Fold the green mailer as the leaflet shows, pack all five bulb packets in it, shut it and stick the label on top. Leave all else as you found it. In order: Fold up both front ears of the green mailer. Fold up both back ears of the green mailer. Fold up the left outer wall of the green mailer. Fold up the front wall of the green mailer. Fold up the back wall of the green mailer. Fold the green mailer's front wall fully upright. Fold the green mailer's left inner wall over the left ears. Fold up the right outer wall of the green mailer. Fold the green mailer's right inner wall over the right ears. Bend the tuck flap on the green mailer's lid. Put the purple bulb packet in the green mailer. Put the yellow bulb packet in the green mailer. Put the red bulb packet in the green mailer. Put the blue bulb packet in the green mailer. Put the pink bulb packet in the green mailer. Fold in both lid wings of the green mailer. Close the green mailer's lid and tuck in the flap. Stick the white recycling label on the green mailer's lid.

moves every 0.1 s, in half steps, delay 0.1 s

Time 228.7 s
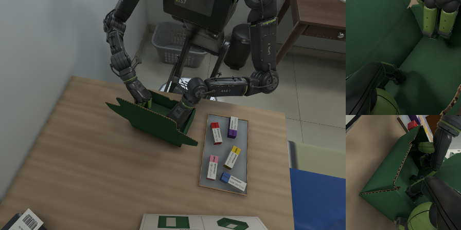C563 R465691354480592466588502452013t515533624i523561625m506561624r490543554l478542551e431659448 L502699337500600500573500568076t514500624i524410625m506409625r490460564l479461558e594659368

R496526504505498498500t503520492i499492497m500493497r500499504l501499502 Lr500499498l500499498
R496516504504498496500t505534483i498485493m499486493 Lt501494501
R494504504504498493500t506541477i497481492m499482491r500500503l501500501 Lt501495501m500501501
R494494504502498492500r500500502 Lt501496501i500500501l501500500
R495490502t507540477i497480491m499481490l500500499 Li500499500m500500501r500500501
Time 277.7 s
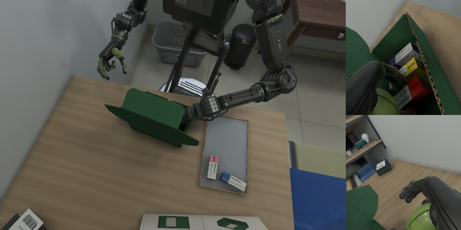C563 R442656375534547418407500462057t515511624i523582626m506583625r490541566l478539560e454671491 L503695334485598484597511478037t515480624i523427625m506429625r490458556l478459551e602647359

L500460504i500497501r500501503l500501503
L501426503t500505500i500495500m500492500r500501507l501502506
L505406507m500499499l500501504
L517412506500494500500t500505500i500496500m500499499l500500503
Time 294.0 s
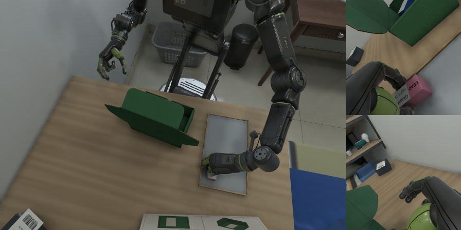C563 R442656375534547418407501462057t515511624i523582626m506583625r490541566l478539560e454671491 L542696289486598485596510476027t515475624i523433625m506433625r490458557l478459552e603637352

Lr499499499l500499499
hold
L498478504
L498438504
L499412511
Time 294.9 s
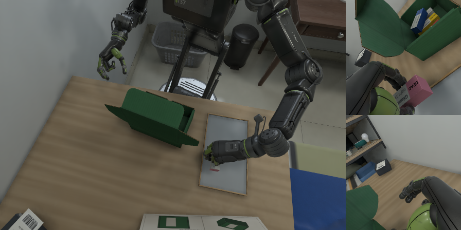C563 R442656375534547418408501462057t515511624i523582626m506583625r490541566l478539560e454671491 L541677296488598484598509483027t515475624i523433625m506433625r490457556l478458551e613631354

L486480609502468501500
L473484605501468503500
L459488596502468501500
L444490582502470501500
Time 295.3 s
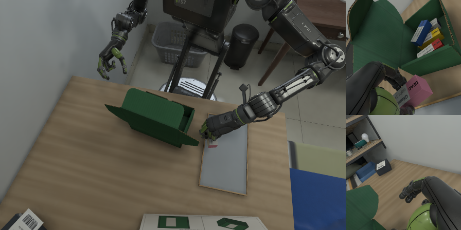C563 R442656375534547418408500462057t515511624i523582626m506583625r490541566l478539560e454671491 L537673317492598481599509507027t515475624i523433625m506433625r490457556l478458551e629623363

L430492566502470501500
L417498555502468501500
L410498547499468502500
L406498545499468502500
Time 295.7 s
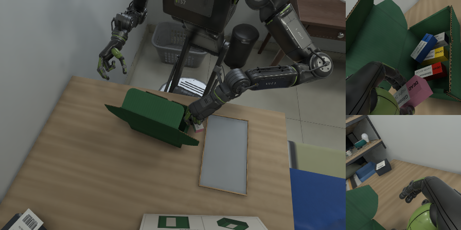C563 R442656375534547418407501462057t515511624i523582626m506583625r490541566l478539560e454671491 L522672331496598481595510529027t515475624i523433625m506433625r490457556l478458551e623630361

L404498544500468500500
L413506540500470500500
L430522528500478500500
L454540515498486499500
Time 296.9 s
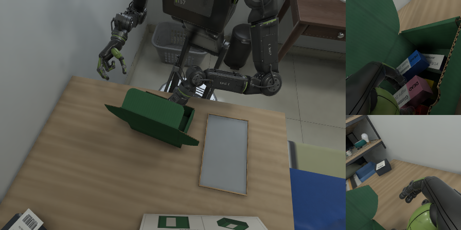C563 R442657375534547418407501462057t515511624i523582626m506583625r490541566l478539560e454671491 L498688340501598480584510553031t515477624i523432625m507432626r490457556l478458551e594655363

hold
Lt500502500i500497500m500497500r500501502l500501501
Ll500501502
Lr500500503l501502503
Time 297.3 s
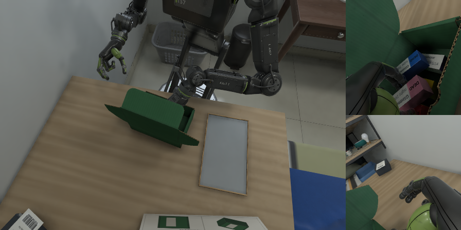C563 R442657375534547418407501462057t515511624i523582626m506583625r490541566l478539560e454671491 L498688340501598480584510553038t515481624i524427625m507427625r490458557l478458551e594655363

Lr500500503l501501504
Lr500500503
hold
Lr500501503l500500501
L501486503i500499500m500499500r500502503l501501502
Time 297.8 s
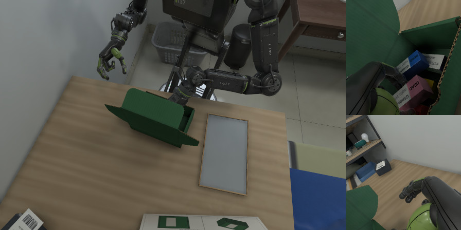C563 R442657375534547418407501462057t515511624i523582626m506583625r490541566l478539560e454671491 L498688340501598480584510553039t515481624i524427625m507427625r490458561l478460555e594655363

L501460503r500502503l501501503
L508438502500502500500t500504500i500495500m500495500r500500502
L524432501500504500500i500496500r500500502l500500502
L539434502501506498500t500508500i500492500m500492500
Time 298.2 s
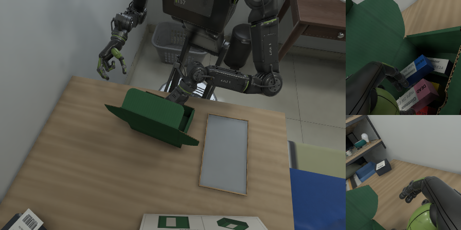C563 R442657375534547418407501462057t515511624i523582626m506583625r490541566l478539560e454671491 L499681340500598480584510553041t515481624i524425625m507425625r490460564l479461558e594653361

L546434503501506498500r500500501l500500501e538458478
L538446503500506500500r500500501
L521472504
L505492503
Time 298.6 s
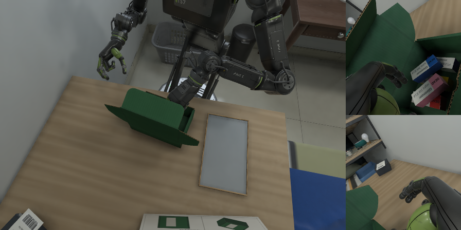C563 R442656375534547418408501462057t515511624i523582626m506583625r490541566l478539560e454671491 L507668340500598480587510549056t515488624i524417625m507417625r490460566l478461559e601645357

hold
hold
hold
hold
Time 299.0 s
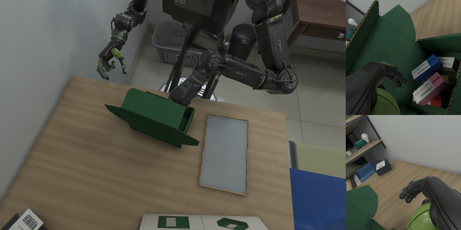C563 R442657375534547418407501462057t515511624i523582626m506583625r490541566l478539560e454671491 L508667340500598480587510549057t515489624i524417625m507417625r490460566l479461559e601645357

L502498501 B493504505
B480511514
B467518523
B459522528
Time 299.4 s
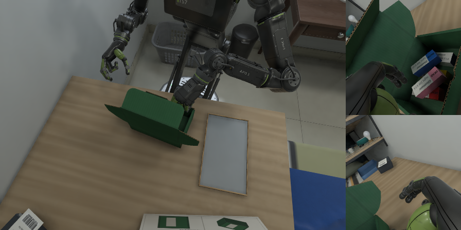C563 R451657375537547420409501459057t515511624i523582626m506583625r490541566l478539560e460671493 L518667343501598480585509552057t515489624i524417625m507417625r490460566l479461559e612645364

B458523528
B466519524
B480511515
hold
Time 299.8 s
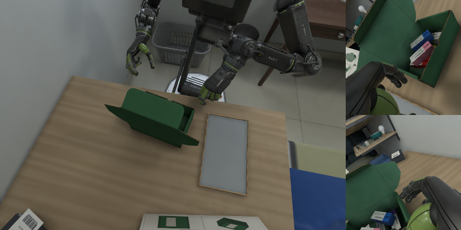C563 R473655381542547422412500453057t515511624i523582626m506583625r490541566l478539560e470671496 L541666353501598479581511557057t515489624i524417625m507417625r490460566l479461559e629645377

hold
hold
hold
R510494507499500502500
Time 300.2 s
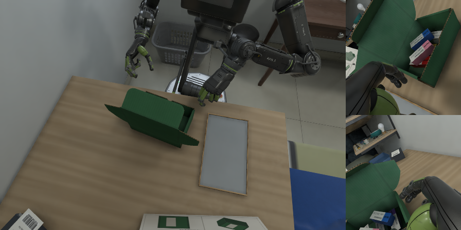C563 R470657379542547423412501452057t515511624i523582626m506583625r490541566l478539560e470671496 L539667351502598480581510558057t515489624i524417625m507417625r490460566l479461559e631645379

hold
hold
hold
hold
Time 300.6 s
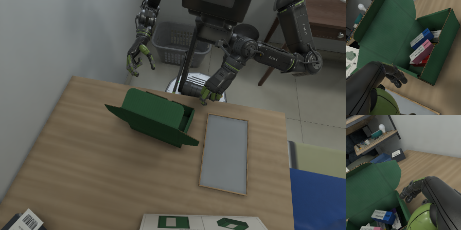C563 R471656380542547422412500453057t515511624i523582626m506583625r490541566l478539560e471671497 L540667352502598480581510558057t515489624i524417625m507417625r490460566l479461559e631645379

hold
R469500478498502499500 L503496490504490511500
R437502451496506498500 L502492479508482524500
R423504439496508498500 L501494471511478528500
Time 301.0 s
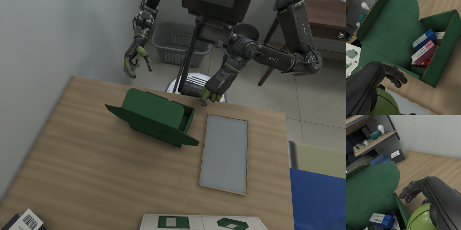C563 R464657374541546421411500454057t515511624i523582626m506583625r490541566l478539560e468671492 L540666350495598483576515563057t515489624i524417625m507417625r490460566l479461559e633645381

R422504441496508498500 L501494471511476528500
R422504441496508500500 L502492474511476528500
R424504442497506501500e464486446 L503492477510478529500
R432502439498504499500e460482445 L501494476510478529500
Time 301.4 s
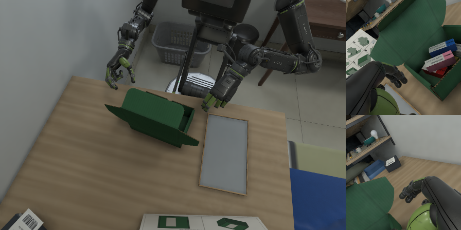C563 R447658361537544418409500459057t515511624i523582626m506583625r490541566l478539560e461669481 L539665344477597488560524576057t515489624i524417625m507417625r490460566l479461559e636648385

R440500437498500499500 L502494474509476527500
R454502430498490499500 L502494474509476527500
R468500430499482502500 L501494476511478528500
R481498453499486502500 L501494476511478528500
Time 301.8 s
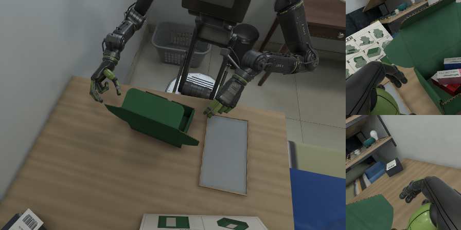C563 R437659346543542420412500453057t515511624i523582626m506583625r490541566l478539560e451662468 L539664338460591490540528587057t515489624i524417625m507417625r490460566l479461559e636652390

R492496480 L501494476508476529500
R499498497 L503494477508476529500
R502496501500500500500 L502494479510478529500
L501494476511478528500
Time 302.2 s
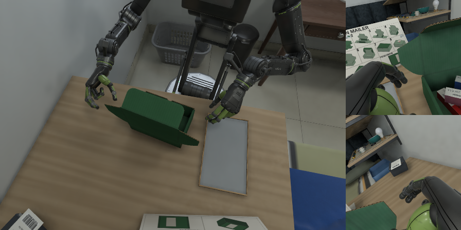C563 R436659343544542421413500451057t515511624i523582626m506583625r490541566l478539560e449661466 L538663333445583488521528594057t515489624i524417625m507417625r490460566l479461559e635656394

L499496475511478528500
L499494475509476527500
L501494476509476527500
L500494478511478528500
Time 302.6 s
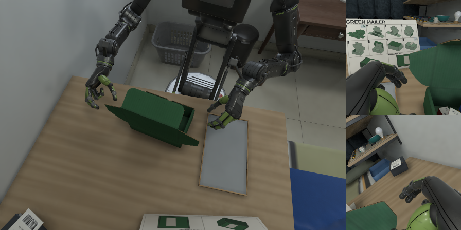C563 R436659343545543421413500451057t515511624i523582626m506583625r490541566l478539560e449660466 L538662328432571483500523597057t515489624i524417625m507417625r490460566l479461559e630662399

L500496478511478528500e466524523
L500496478509476527500e462526523
L497496479508476529500
L497496479510476529500
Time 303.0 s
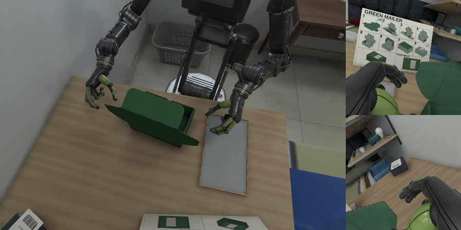C563 R436659343545543421413500451057t515511624i523582626m506583625r490541566l478539560e449660466 L537661322422557476479513597057t515489624i524417625m507417625r490460566l479461559e623668404

L496496476509478527500
L492496467507486521500
L486494457507494517500
L477496444504506509500
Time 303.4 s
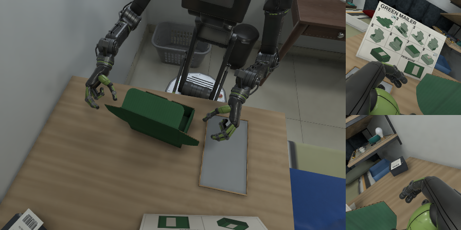C563 R436658343545542421413500451057t515511624i523582626m506583625r490541566l478539560e449661466 L535660315416544469466502594057t515489624i524417625m507417625r490460566l479461559e612672408

L471496437501516503500
L484496456500514500500
hold
L503498504
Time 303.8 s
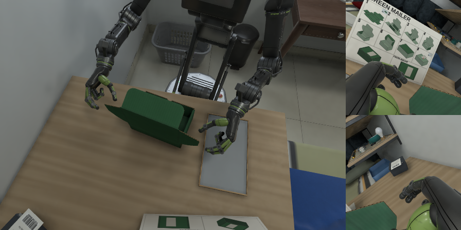C563 R436659343545543421413500451057t515511624i523582626m506583625r490541566l478539560e449661466 L530660305413542476473499596057t515489624i524417625m507417625r490460566l479461559e610667396

hold
hold
hold
R502498501
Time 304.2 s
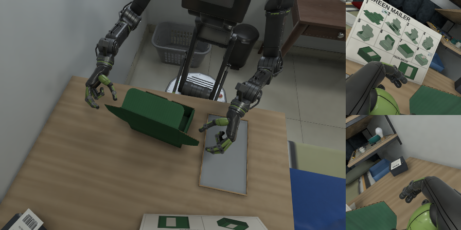C563 R436658343545542421413500451057t515511624i523582626m506583625r490541566l478539560e449661466 L530660305413542476473500596057t515489624i524417625m507417625r490460566l479461559e611667396

L503500499
R503496504
hold
L501496503
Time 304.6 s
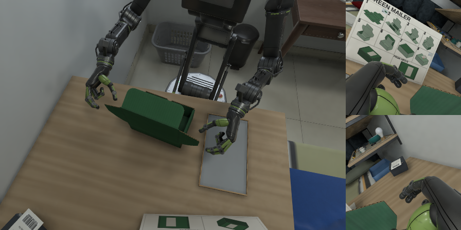C563 R436658343545542421413500451057t515511624i523582626m506583625r490541566l478539560e449661466 L531660305413542476473500596057t515489624i524417625m507417625r490460566l479461559e611667396

hold
R504498491500496500500 L492496498500502500500
R512498475500490500500 L476496490499508502500e497484474
R520498465500488500500t501503500i500499500m500499500 L463496488497514501500t501496500i500501500m500501500e496478467
R526498466500488500500t501509500i500497500m500496500r500500498l501500499 L463498493498514499500t501491500i500504500m500504500r500500498l500500499
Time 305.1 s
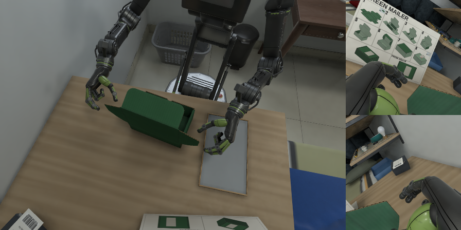C563 R438658340548542423415500447057t515511624i523582626m506583625r490541566l478539560e448658462 L527660304412542479477500597057t515489624i524417625m507417625r490460566l479461559e610665392

R522498478500490500500t500503500i500499500m500499500r500499500l501500500 L473498500500510500500t500496500i500501500m500502500r500499500l501500500
R513496493t500508499i500496499m500495499r500500499l500500498 L487496503t500492499i500505500m500505499r500500498l501500499
Rt500497500i501500500m501500500r500500501l500500501 Lt500504500i500501500m499500500r500500501l500500501
Rm500500501 Lt500504500i501500500m500499500
